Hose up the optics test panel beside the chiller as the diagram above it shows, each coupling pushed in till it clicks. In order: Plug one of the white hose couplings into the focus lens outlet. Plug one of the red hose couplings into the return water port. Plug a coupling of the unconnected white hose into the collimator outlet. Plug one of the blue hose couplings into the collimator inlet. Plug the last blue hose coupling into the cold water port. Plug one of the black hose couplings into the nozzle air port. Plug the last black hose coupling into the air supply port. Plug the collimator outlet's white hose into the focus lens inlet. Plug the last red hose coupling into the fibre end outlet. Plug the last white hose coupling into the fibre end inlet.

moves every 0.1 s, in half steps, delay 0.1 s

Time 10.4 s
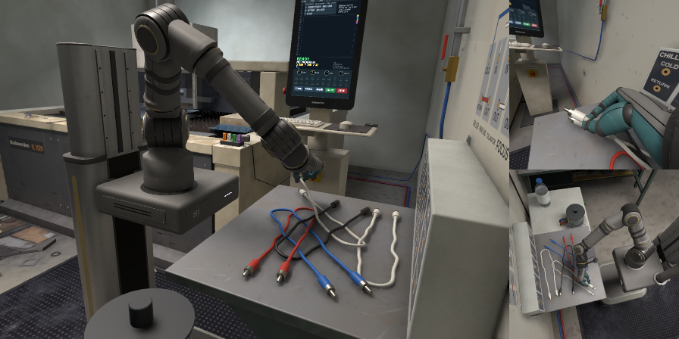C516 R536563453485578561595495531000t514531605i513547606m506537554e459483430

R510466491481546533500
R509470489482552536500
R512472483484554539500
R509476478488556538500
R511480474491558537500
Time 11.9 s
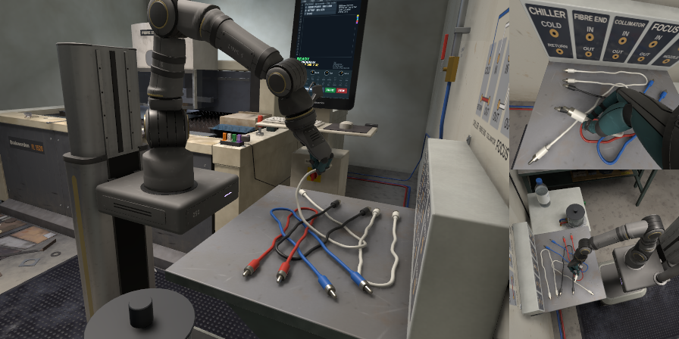C516 R541551432511580559550546427000t514532605i513547606m506537554e458473457

R506518415477566488500
R508520414471564486500t500511497i502490497m500500499
R508522414467562486500t500512496i502488496
R510524415462558488500t500513496i502487496m500500498
R513528414461556490500t500514495i503486495
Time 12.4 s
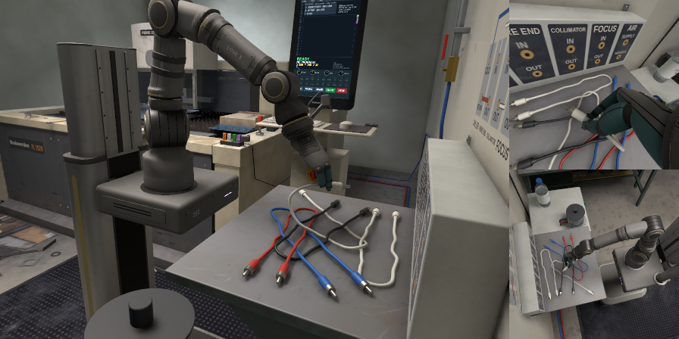C516 R543555414539586533515530406000t514532605i513547606m506537554e458473457

R517530409457556493500t500516494i503485494
R521532405455554494500
R527532401451552497500i501484494e574540438
R532534400452550499500
R536534406460544502500
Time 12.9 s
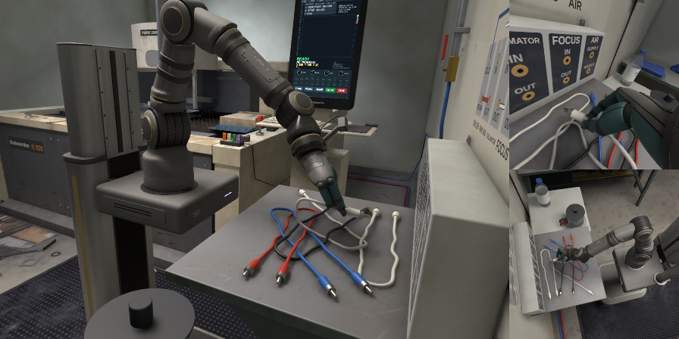C516 R547560394548587491478502402000t516532605i516547606m506537553e468477449

R539532414468534504500
R537528433479522504500
R534522451
R523514473
R513508486498502499500
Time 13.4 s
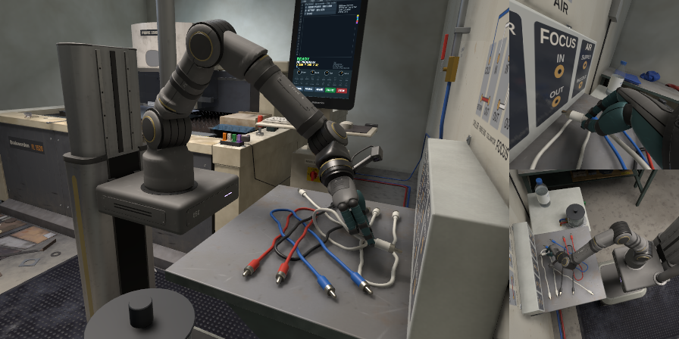C516 R555566378541583463458482411000t516532605i518547607m506537553e483489438

hold
Rt498514495i498486494
Rt497510497i497490496
Rt498509497i498491497
Ri501491497m500500501
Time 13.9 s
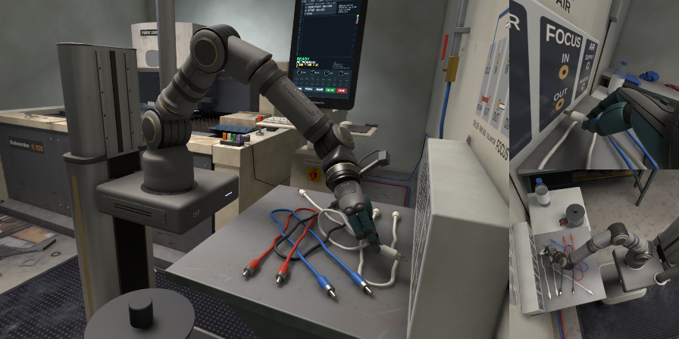C516 R556566376541583462457481412000t514532605i514547606m506537553e485490437

hold
Rm500500502
R504494502
R507486503
R511480505
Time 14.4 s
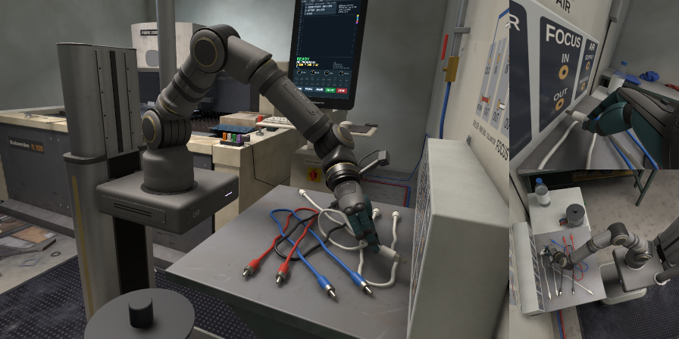C516 R556566376541583462457481412000t514532605i513548606m506537555e485490437

R511480505
R508486501
hold
hold
hold
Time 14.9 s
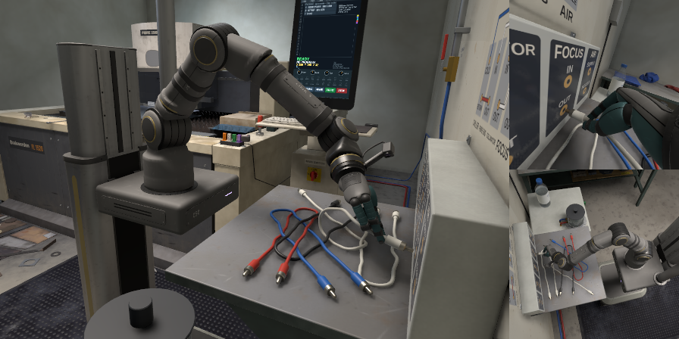C516 R558562377541583462457481412000t514532605i513547606m506537555e484490438

R503502499
R507502499
R510502496
R510504496
R507506494
R502506494
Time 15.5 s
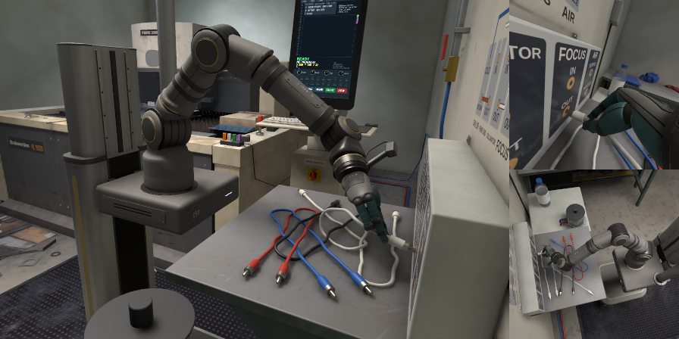C516 R559562376541583462457481412000t514532605i513547606m506537555e485490437

R501508494t500510497i502489497
R499512491t500511496i502488496m500500499
R498514490t500513496i502487495m500500498
R498514488t501514495i503485494
R499512491t501516495i503484494
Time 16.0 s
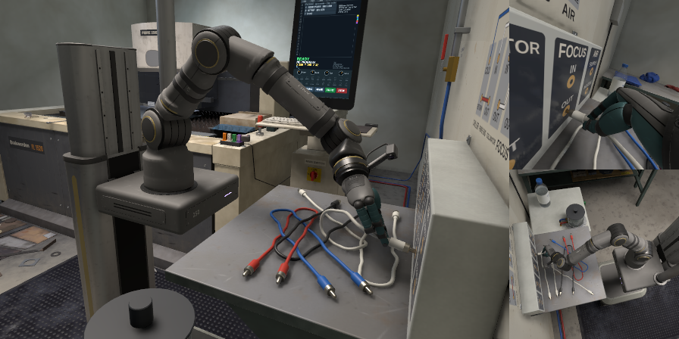C516 R559563376541583462457481412000t513532605i513547606m506537554e486491437

R501508494
hold
Rt500515494i501483493
hold
hold
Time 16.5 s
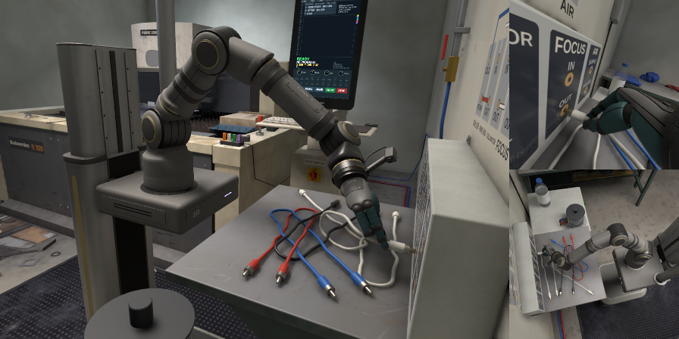C516 R559564375541583462457481412000t514533605i515547607m506537553e486491437

R510506496t501520492i502479491
R516508494t501521491i502478490
R523508492t502522491
R527506494
R528504495
R530504495
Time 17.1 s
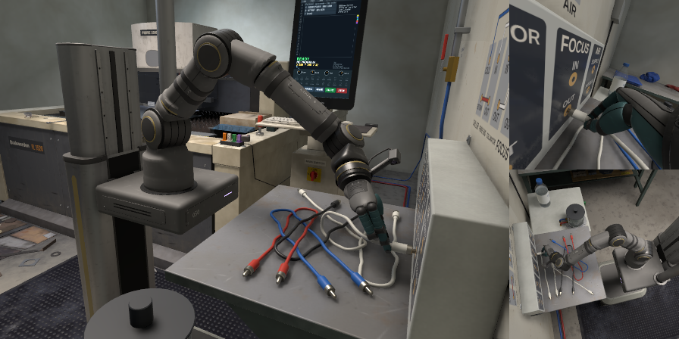C516 R560565374541583462456481412000t512534605i513547606m506537553e487493436

R529504493
R528504495
hold
hold
hold
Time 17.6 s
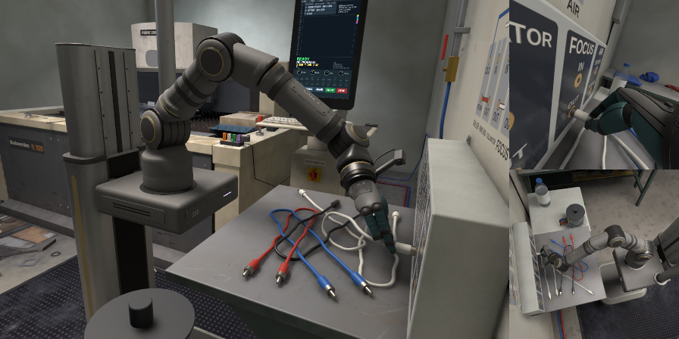C516 R562565374540583462456481412000t511535604i513548606m506537553e489495436

hold
R510502498
R498502499
R494502499
R494502499t504519492
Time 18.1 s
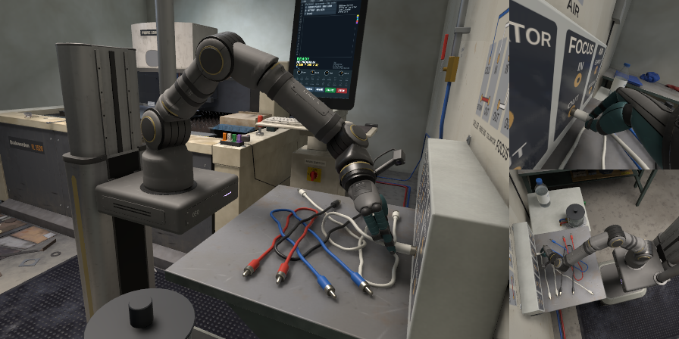C516 R562565374541583462456481412000t511536604i513548606m506537553e488494436

R494502499t503512495i503483493m500500502
Rt502500498i500495497m500500505
Rt501492500i499504499m500501507
Rt501492500i498506499m500500505
Rt500492501i498506500m499500504
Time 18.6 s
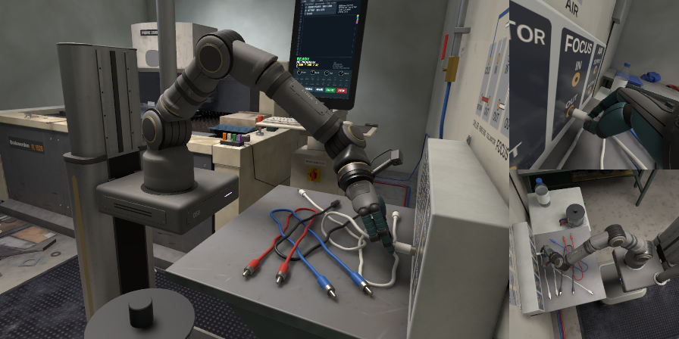C516 R561565374541583462457481412000t513531604i514548605m506537559e487493436

R500502500t500496500i499503500m499499503
Rt500499500m500500501
Rm500500501
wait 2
R489482506
R475462513500502500500
R454440522500512500500
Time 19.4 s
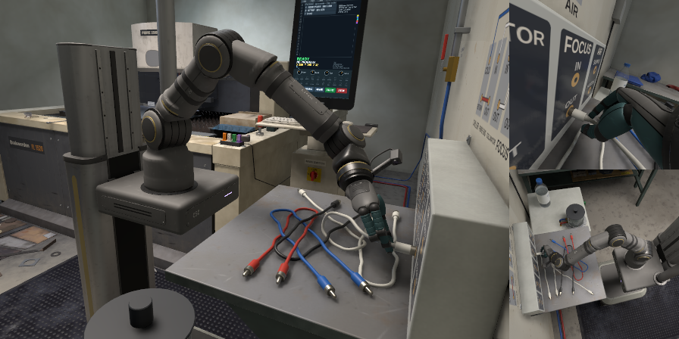C516 R560564374541583462457481412006t513526604i513553605m505537562e486491437

R441434527502526501500
R435446525503544499500e474472521
R437464521505560498500
R444484515505570498500
R449496513505574498500
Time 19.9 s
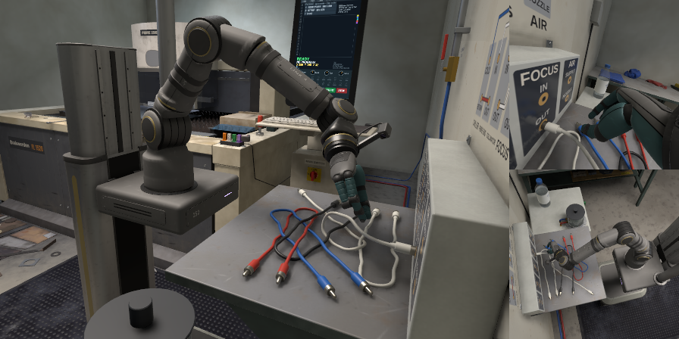C516 R550553378534583456440483422006t513526604i513553605m505537562e481486441

R452504510505574498500
R455508509506574496500
R456512507504574495500
R458514506504574495500
R457520504502574496500
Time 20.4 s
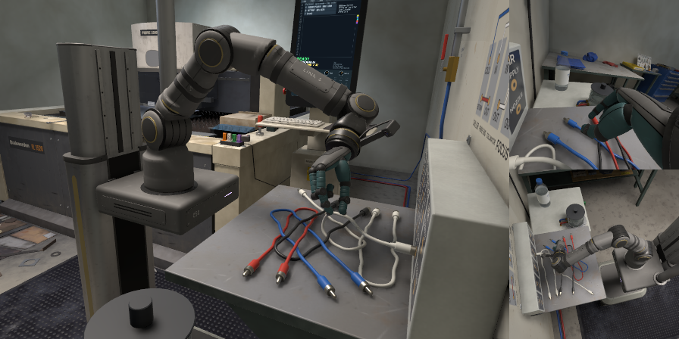C516 R538553380508584447407488466006t513526604i513553605m505537562e489493438

R457524504502574494500e539542495
R458530502502572496500e549542517
R461534501502568494500e558542533
R464540498500562496500e557548535
R469544496500552496500e547550527
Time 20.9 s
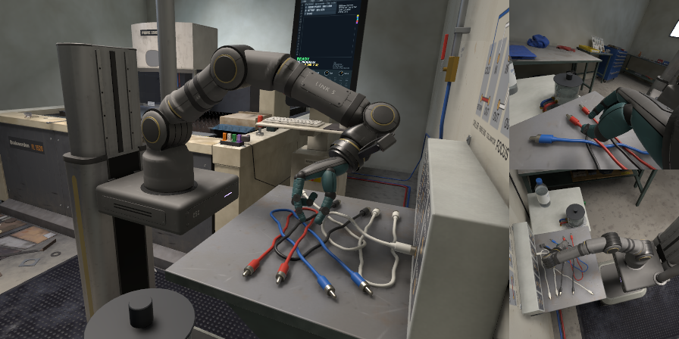C516 R529558381486585450401490511006t513526604i513553605m505537562e496500439

R473548493500538496500e536546518
R480550491499524497500e524536510
R486538492e513522505
R493522495498506499500
hold
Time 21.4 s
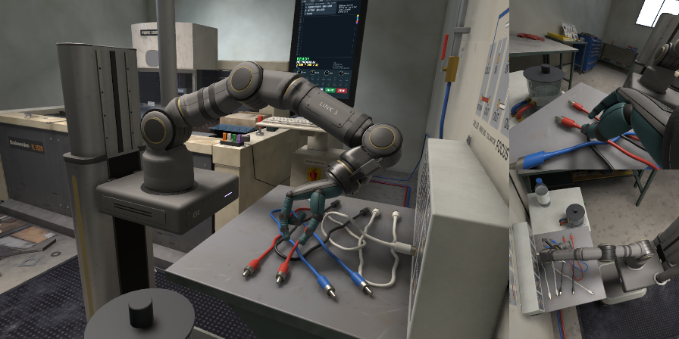C516 R524567380475585454407493537006t513526604i513553605m505537562e504509443

R498504499
hold
hold
R492512492502496501500
R487520484502492501500e503498508
R483532480502490501500e505500509
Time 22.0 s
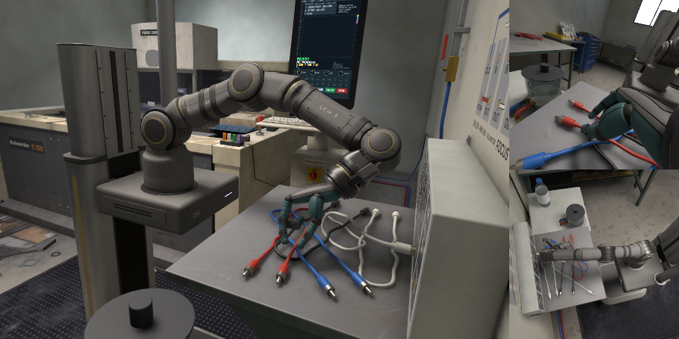C516 R524568380475585454408493538006t513526604i513553605m505537562e504510443

R484536480500490500500e505502509
R489536485
R492532488
R495524491
R495518496
